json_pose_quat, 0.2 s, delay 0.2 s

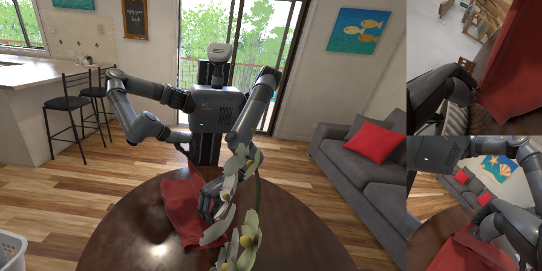R 389 -164 907, -4 31 -95, -13 94 32, 0, tips 16 45 121, 24 58 125, 6 56 125, -13 50 121. L 658 -102 855, 40 -6 -92, -15 98 -13, 0, tips 18 -45 121, 25 -61 125, 6 -59 125, -13 -53 121. Camera 1040 -213 1327, -88 15 -45, 12 99 9
{"right": {"position": [0.389, -0.164, 0.907], "rotation": [0.011, 0.068, -0.985, -0.161], "gripper": 0.000, "thumb": [0.016, 0.045, 0.121], "index": [0.024, 0.058, 0.125], "middle": [0.006, 0.056, 0.125], "ring": [-0.013, 0.050, 0.121]}, "left": {"position": [0.658, -0.102, 0.855], "rotation": [0.199, -0.087, 0.975, -0.047], "gripper": 0.000, "thumb": [0.018, -0.045, 0.121], "index": [0.025, -0.061, 0.125], "middle": [0.006, -0.059, 0.125], "ring": [-0.013, -0.053, 0.121]}}

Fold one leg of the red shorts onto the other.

{"right": {"position": [0.395, -0.211, 0.876], "rotation": [0.011, 0.067, -0.980, -0.189], "thumb": [0.021, 0.069, 0.109], "index": [0.022, 0.037, 0.116], "middle": [0.006, 0.046, 0.119]}, "left": {"position": [0.661, -0.131, 0.835], "rotation": [0.219, -0.086, 0.970, -0.052], "thumb": [0.021, -0.068, 0.109], "index": [0.023, -0.040, 0.116], "middle": [0.006, -0.049, 0.120]}}
